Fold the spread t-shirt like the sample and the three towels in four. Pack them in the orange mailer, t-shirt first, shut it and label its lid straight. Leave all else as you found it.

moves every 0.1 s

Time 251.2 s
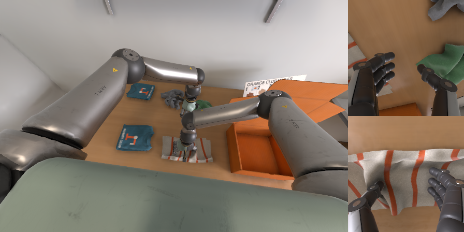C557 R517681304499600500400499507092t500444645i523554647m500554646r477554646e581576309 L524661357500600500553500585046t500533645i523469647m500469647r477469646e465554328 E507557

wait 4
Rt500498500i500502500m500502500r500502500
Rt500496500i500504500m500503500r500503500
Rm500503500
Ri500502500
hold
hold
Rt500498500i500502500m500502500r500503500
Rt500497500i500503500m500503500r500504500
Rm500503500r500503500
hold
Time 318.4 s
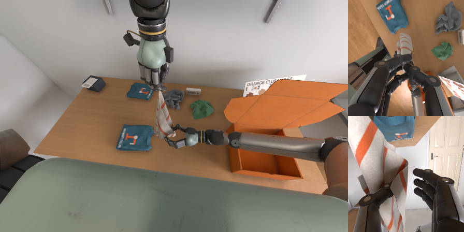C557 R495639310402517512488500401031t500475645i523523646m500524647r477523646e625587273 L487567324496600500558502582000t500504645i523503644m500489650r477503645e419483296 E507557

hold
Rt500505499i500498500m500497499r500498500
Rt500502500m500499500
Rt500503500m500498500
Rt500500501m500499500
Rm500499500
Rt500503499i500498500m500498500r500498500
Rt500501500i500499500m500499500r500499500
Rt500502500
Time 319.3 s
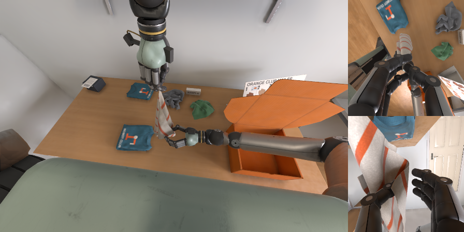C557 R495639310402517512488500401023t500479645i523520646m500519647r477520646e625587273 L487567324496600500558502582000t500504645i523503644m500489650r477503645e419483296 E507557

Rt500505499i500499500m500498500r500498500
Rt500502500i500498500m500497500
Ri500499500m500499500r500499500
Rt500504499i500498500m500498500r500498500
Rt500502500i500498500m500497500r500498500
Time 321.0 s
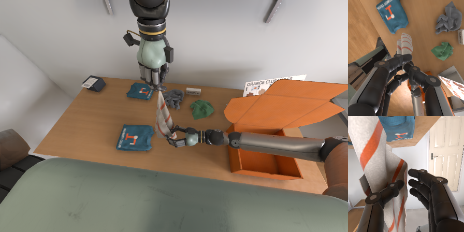C557 R495639310402517512488500401006t500488644i523513646m500511646r477512646e625587273 L487567324496600500558502582000t500504645i523503644m500489650r477503645e419483296 E507557

Rt500501500i500498500m500498500r500498500
Ri500499500m500501500r500500501
Rt500502500i500499500m500499500r500499500
Rt500500501i500498500m500499500r500498500
Rt500501500i500499500m500499500r500499499
Rt500504498i500498499m500498499r500497499
Rt500501501i500498501m500499501r500498501
Rt500503501i500496501m500497501r500497501
Rm500497501r500497501
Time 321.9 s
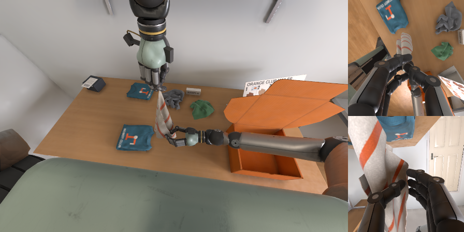C557 R495639310402517512488500401001t500491645i523509647m500509647r477509647e625587273 L487567324496600500558502582000t500504645i523503644m500489650r477503645e419483296 E507557

Rt500504501i500495500m500495500r500495500
Rt500505500i500494500m500494500r500494500
Rt500506499i500494499m500493499r500494499
Rt500503499i500497500m500496499r500497500
Rt500507497i500498499m500493497r500498499
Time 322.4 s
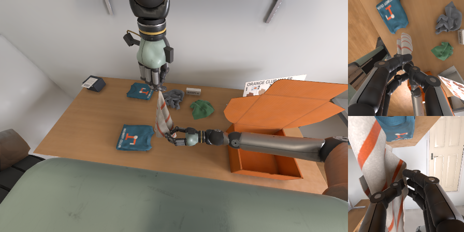C557 R495639310402517512488500401000t500491646i523502647m500509649r477503647e625587273 L487567324496600500558502582000t500504645i523503644m500489650r477503645e419483296 E507557

Rt500511495i500497498m500491496r500497498
Rt500513494i500495498m500490496r500495498
R499499499i500496498
R499498499
hold
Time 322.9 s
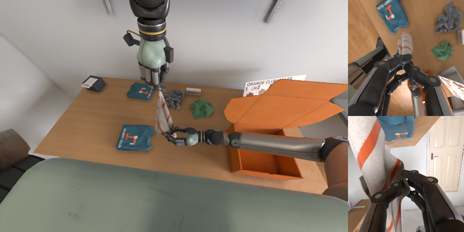C557 R495639310402517512488500401000t500493646i523498644m500509648r477498645e625587273 L487567324496600500558502582000t500504645i523503644m500489650r477503645e419483296 E507557

hold
R500499499
hold
hold
R499499499
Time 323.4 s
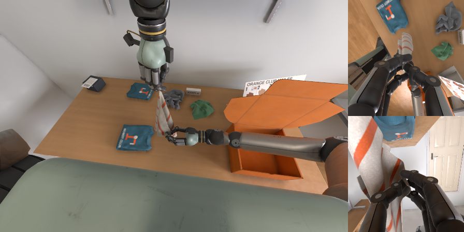C557 R495639310402517512488500401000t500494646i523498644m500509648r477498645e625586272 L487567324496600500558502582000t500504645i523503644m500489650r477503645e419483296 E507557

hold
hold
hold
hold
hold
hold
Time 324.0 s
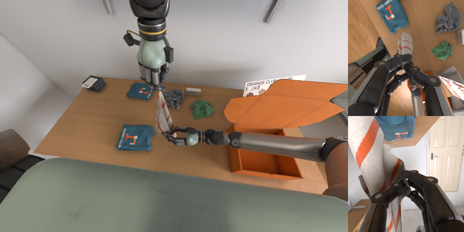C557 R495639310402517512488500401000t500494646i523498644m500509649r477498645e625586273 L487567324496600500558502582000t500504645i523503644m500489650r477503645e419483296 E507557

hold
hold
hold
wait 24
R505497498499500498500 L496501498499498499500
R512494497498500495500 L492503497498496498500
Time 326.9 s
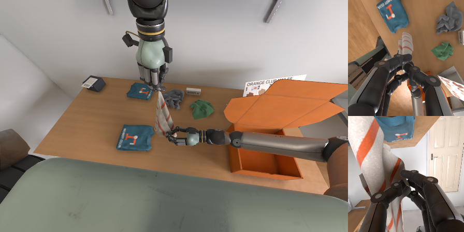C557 R497638310403519512488499401000t500494645i523498644m500510649r477498645e625585272 L486568324497600499556502583000t500504645i523503644m500489650r477503645e418483296 E507557

R517492495497500493500 L488505496497494497500
R521490494496499492500 L486506495497493497500
R525487494496499491500e517471491 L485508494496492496500e478511500
R527486493495499490500 L485510492495491496500
R528485493494499489500 L487510491495491496500
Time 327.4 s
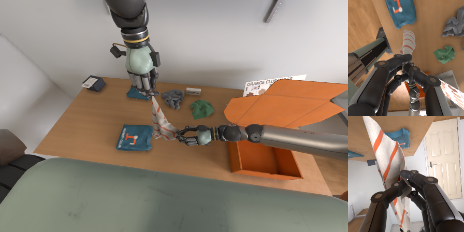C557 R508633307406534509488494401000t500494645i523498644m500510649r477498645e634572266 L480571322504600493545505589000t500504645i523503644m500489650r477503645e407489297 E507557

R528484492494499489500 L490511490495491495500
R527484492494498489500 L494512489494492496500
R526483492493497488500 L496513488492492498500
R526482491492496487500 L498514487492492498500
R526481490492496487500 L499515486493493498500
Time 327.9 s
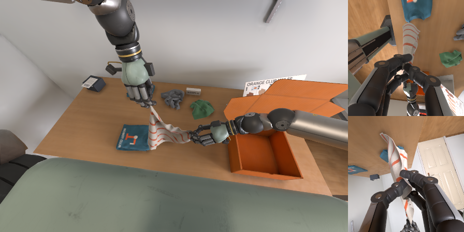C557 R525623303417556500489482402000t500495645i523498644m500510649r477498645e641558258 L477580315513597481529515594000t500504645i523503644m500488650r477503645e398497299 E507557

R525480489492497487500 L499515485493493498500
R524480488492497487500 L499515485492493498500
R522479488492496487500 L498516484492493498500
R520479488492496487500e498479507 L499516484492493498500e491514504
R518480489492496487500 L499515484492494499500
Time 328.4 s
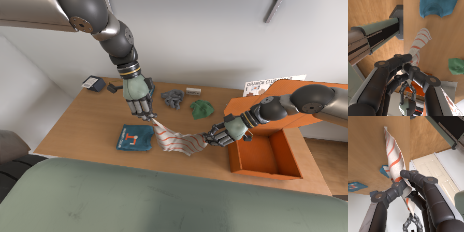C557 R537614297431571488488472405000t500495645i523498644m500510649r477498645e642548256 L477588308518593470519527594000t500504645i523503644m500488650r477503645e392506302 E507557

R517479488492495487500 L499515483493495499500
R515478486491494486500 L499515482493496499500
R512478485491494486500 L499514482493497500500
R510480485492494488500 L500513482493498500500
R508482486493495489500 L500511484494498500500
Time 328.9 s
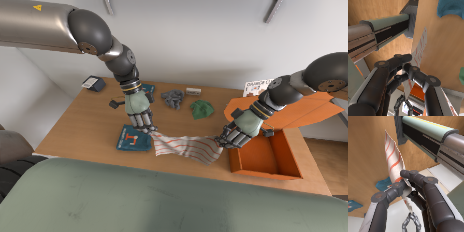C557 R546603289451582471488461409000t500495645i523498644m500510649r477498645e639538262 L477596298521588458512540591000t500504645i523503644m500488650r477503645e390513304 E507557

R505486489494496491500 L500508487496499500500
R502489491496497494500 L500505490497499499500
R501494495498498497500 L500502494
R500498497 L500500497500500500500
hold
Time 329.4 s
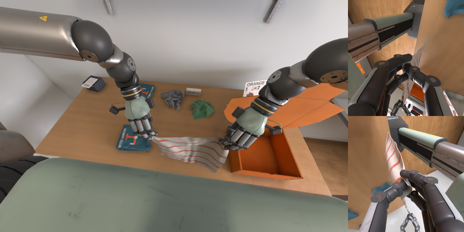C557 R548599286461585464488456411000t500495645i523498644m500510649r477498645e636534267 L478599294522586455511544589000t500504645i523503644m500488650r477503645e389516305 E507557

L500500499
hold
hold
hold
R499500498
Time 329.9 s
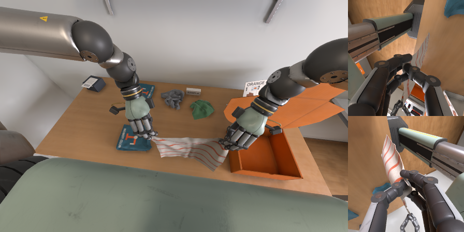C557 R548599286461585464489456411000t500495645i523498644m500510649r477498645e636534267 L477599294522586455511544589000t500504645i523503644m500488650r477503645e389516305 E507557

L500500499
hold
hold
hold
hold
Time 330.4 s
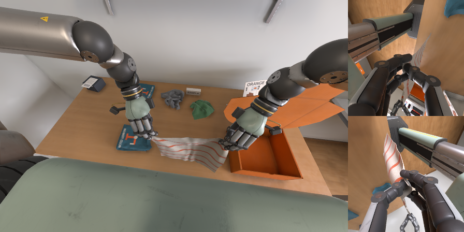C557 R548599285461585464489456411000t500495645i523498644m500510649r477498645e636534267 L478599294522586455511544589000t500504645i523503644m500488650r477503645e389516305 E507557

hold
hold
hold
hold
hold
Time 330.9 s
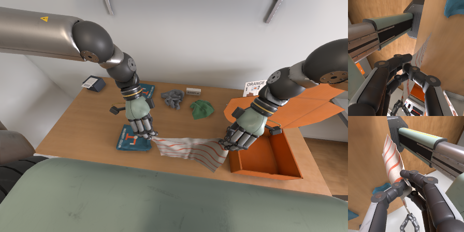C557 R548599285461585464489456411000t500495645i523498644m500510649r477498645e636534267 L478599294522586455511544589000t500504645i523503644m500488650r477503645e389516305 E507557

hold
hold
hold
hold
hold
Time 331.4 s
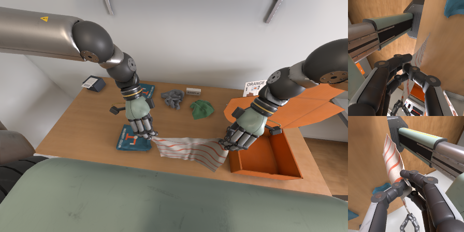C557 R548599285461585464489456411000t500495645i523498644m500510649r477498645e636534267 L478599294522586455511544589000t500504645i523503644m500488650r477503645e389516305 E507557

hold
hold
hold
hold
hold
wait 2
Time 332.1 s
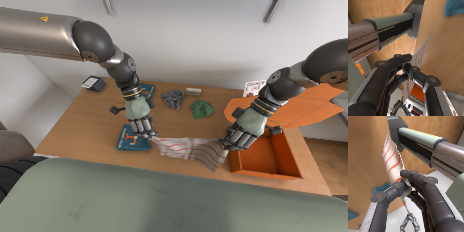C557 R548599285461585464489456411000t500495645i523498644m500510649r477498645e636534267 L478599294522586455511544589000t500504645i523503644m500488650r477503645e389516305 E507557

hold
hold
hold
hold
hold
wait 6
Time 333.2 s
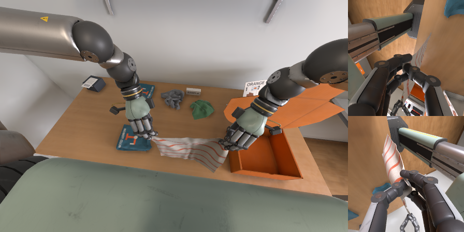C557 R548599285461585464489456411000t500495645i523498644m500510649r477498645e636534267 L478599294522586455511544589000t500504645i523503644m500488650r477503645e389516305 E507557

R500505501501499498500 L499505501501500501500
R500512503502498497500 L499512503503500501500
R501518505503497495500 L499518505504501501500e507501506
R501521507504497494500e490498517 L499522507505501501500e509502508
R502523511505498494500 L499524511506501501500e509506510
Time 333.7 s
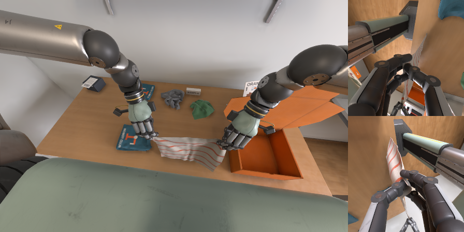C557 R548606288468588465489460409000t500495645i523498644m500510649r477498645e633534273 L477606297520589459511539591000t500504645i523503644m500488650r477503645e392517308 E507557

R502524514507499496500 L500524514507500500500e508507509
R502523516508500498500 L501523517508500499500
R503522518508500499500 L502522519508500499500
R503521521508500499500 L503521520508500499500
R502521522508500499500 L503521522508500499500
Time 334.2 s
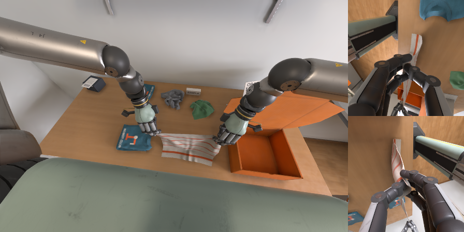C557 R550620298473593477488473404000t500495645i523498644m500510649r477498645e631538277 L478620308521593471512527596000t500504645i523503644m500488650r477503645e395522312 E507557

R501521522508500499500 L503521522508500499500
R501521521508500499500 L502521521508500499500
R502521521508500499500 L502522520508499499500
R502522521508500499500 L502522521508499499500e508508507
R502522520508501499500 L502522520507500500500
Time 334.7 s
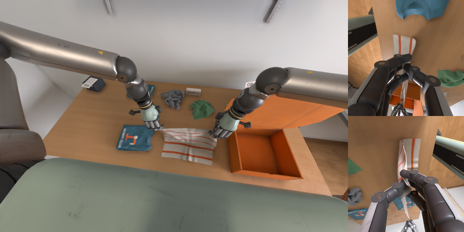C557 R551632311475596490488487402000t500495645i523498644m500511649r477498645e629543281 L480632320523596485512513598000t500504645i523503644m500488650r477503645e399527316 E507557

R502521520508501500500e497507504 L502521520507500499500
R503519518507500500500 L502519519507500499500
R502517516506500499500 L501517516506500499500
R501514512504500499500 L501514512505500499500
R500509508503500500500 L501509508504499500500
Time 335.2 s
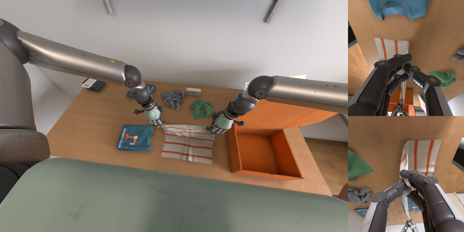C557 R553642321476597501488498401000t500496645i523498644m500511649r477498645e628547283 L481642330524597495513502599000t500504645i523503644m500488650r477503645e402532319 E507557

R500504503 L500504504
L500501500501500500500
R500499499501500500500
hold
hold
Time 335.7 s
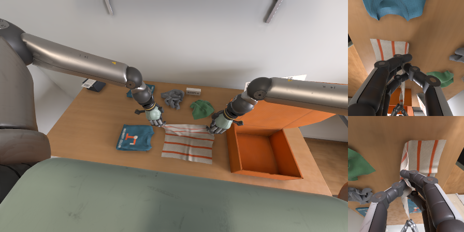C557 R553644322476597503488500401000t500496645i523498644m500511649r477498645e628548283 L481644331524597497512500599000t500504645i523503644m500488650r477503645e402533320 E507557

hold
hold
L500499499
L500498499
hold
L500499499
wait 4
R500502494501500499500 L500502494501500500500
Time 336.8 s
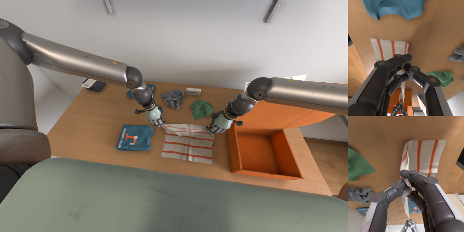C557 R553644322476597503488500401000t500496645i523498644m500511649r477498645e628548283 L482643332524597497512500599000t500504645i523503644m500488650r477503645e402533320 E507557

R499505488502500498500 L500505488503500501500e498509501
R499509482503500497500 L500509482504500501500e499515502
R500511479505500497500 L501512479505500502500e502515504
R500514476505500497500 L501515477505500502500e509514506
R500517474505501496500 L501517475505500502500e512513507
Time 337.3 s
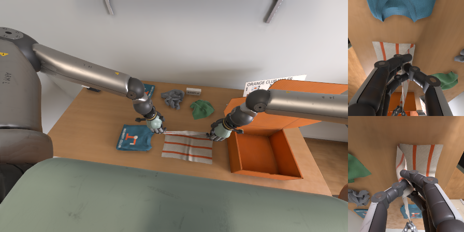C557 R553649313481598509488507401000t500496644i523498644m500511649r477498645e630551281 L482649323521598504512493599000t500504645i523503644m500488650r477503645e403539321 E507557

R500518475505501496500 L501518475506500502500
R500519475504500497500 L501519475506499502500e513523508
R500520476504500497500 L500519476505499502500e510529505
R499520477505500497500 L500520477505500502500e512529505
R498521478504500497500 L500522478505500502500e517526506
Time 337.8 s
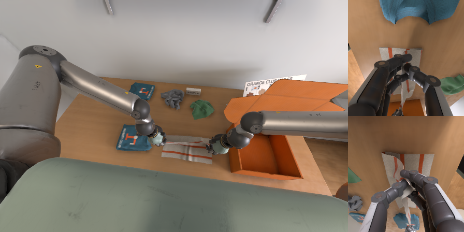C557 R553660301487598518488516402000t500496644i523498644m500511649r477498645e629559280 L482660310517597514512484598000t500504645i523503644m500488650r477503645e410552325 E507557

R499522478504501497500 L500523478504500501500e512530502
R499523480504501498500 L500524479504500501500e507537498
R498523481504500498500 L499524481505499501500
R498523484504500498500 L499523484504499501500
R498521487503500499500 L499521487503500500500e500527493
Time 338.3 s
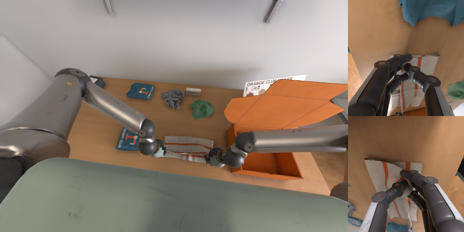C557 R553672291492597524488523403000t500496644i523498644m500511649r477498645e628571278 L482672301515597521512477597000t500504645i523503644m500488650r477503645e416569325 E507557

R499517491502500500500 L499517491502500500500e493525490
R499512493502500500500 L498512493502500500500e492519491
L498506496
hold
hold
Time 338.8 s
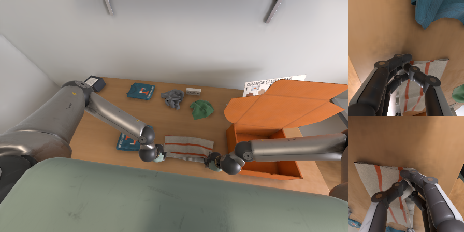C557 R553679288493596527488526404000t500496644i523498644m500511649r477498645e629575275 L482679298515596524512474596000t500504645i523503644m500488650r477503645e414577322 E507557

R500500499 L500499500
hold
hold
hold
R501501499499501498500 L499501500499500502500
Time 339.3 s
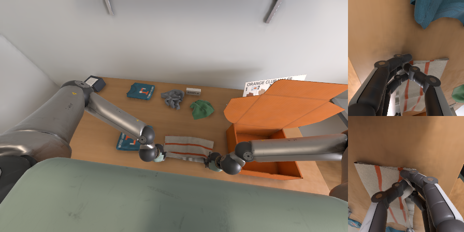C557 R553679288493596527488526404000t500496644i523498644m500511649r477498645e629575275 L482679298515596524512474596000t500504645i523503644m500488650r477503645e414577322 E507557

R503502499497501497500 L499503501498499504500m500515494
R503502498496500498500t500504498i500504501m500491496r500504501 L499503500497499503500t500496497i500497501m500511495r500496500
R503502497496500499500t500501499i500505501m500492496r500505501 L499502498496500501500t500498499i500495502m500510496r500495501
R501501496495500500500t500494500i500510502m500497497r500509501 L498502497495500501500t500505500i500490502m500504497r500490502
R500500496494500500500t500497501i500505502m500494498r500505501 L498501496494500501500t500502501i500494502m500506497r500494502
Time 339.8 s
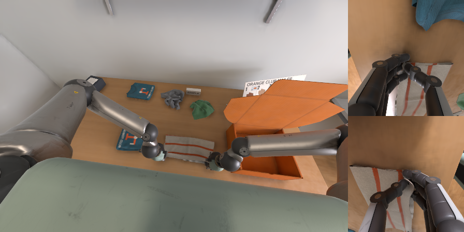C557 R554681287495598519488518402000t500493644i523504646m500510648r477504646e626575278 L482680297511598517512482598000t500506644i523497646m500490649r477497646e416577323 E507557

R499499496493500500500t500494501i500506502m500497498r500506501 L498500495493500501500t500506501i500493501m500503496r500493501
R499498496493500501500i500503501m500497498 L499498496493500501500t500503501i500497501m500504497r500497501
R499497494493500501500t500493500i500506500m500501497r500506500 L499498494493500501500t500506500i500495500m500500497r500493501
R499497491493500501500t500497500i500502500m500499498r500501500 L499498492493500501500t500503500i500498500m500501498r500496501
R499498489494500500500t500496500i500504500m500504500r500503500 L498498490494500501500t500506499i500496499m500497498r500493500
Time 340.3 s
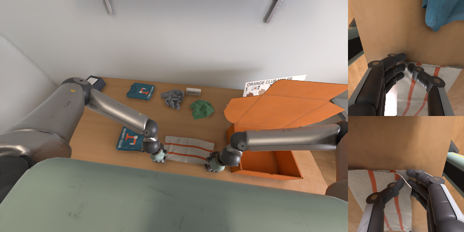C557 R554680283493600506488505401004t500487645i523510647m500508645r477510647e625573280 L481680294509600504513495599003t500512645i523491647m500492645r477490647e415575323 E507557

R499499488495500500500t500499500i500502500 L498498488495500500500t500501500i500498500m500498501r500498500
R497499487496500500500t500497500i500505500m500507501r500505500 L498499486497500500500t500503500i500495500m500494502r500496500
R497498486t500500499i500502500m500503501r500502500 L498499485498500500500t500501500i500497500m500496502r500498500
R498498486499500500500t500497500i500504500m500505501r500504500e500500501 L498499486t500505500i500494500m500494501r500495500
R498498486t500499500i500501500m500501500r500501500e501500500 L498498486t500501500i500499500m500498500r500499500
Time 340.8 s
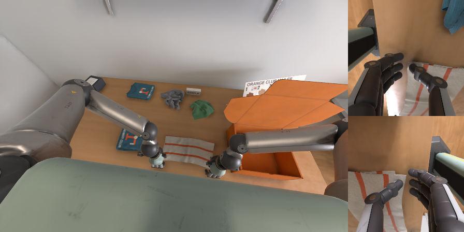C557 R553679276493600501488500401012t500484645i523514647m500514647r477514647e625574281 L480679287509600499513500599013t500516645i523486646m500486647r477485647e415576322 E507557

R498496488t500496500i500504500m500504500r500504500e501500500 L498495487t500504500i500496500m500496500r500496500
R499492489t500499500i500501500m500501500r500501500 L499492489t500501500i500499500m500499500r500499500
R499487493t500496500i500504500m500504500r500504500 L499488493t500505500i500495500m500495500r500496500
R499483497t500499500i500501500m500501500r500501500 L500483497t500501500i500499500m500499500r500499500
R500479502t500495500i500504500m500504500r500504500 L500478503t500504500i500496500m500496500r500496500
